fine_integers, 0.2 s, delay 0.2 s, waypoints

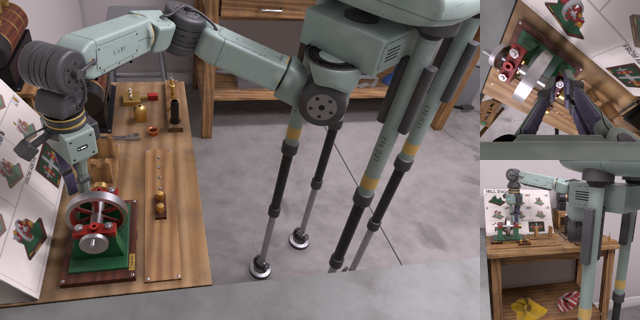R 775 -131 116, 0 0 -100, 5 -100 0, 13. Base. Camera 955 425 666, -56 -51 -65, -73 68 9
77489,-13107,11634,-31400,-837,-60,1290,0,0,0

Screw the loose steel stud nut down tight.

77449,-13326,11634,-30708,6652,-60,1004,14,20,-1
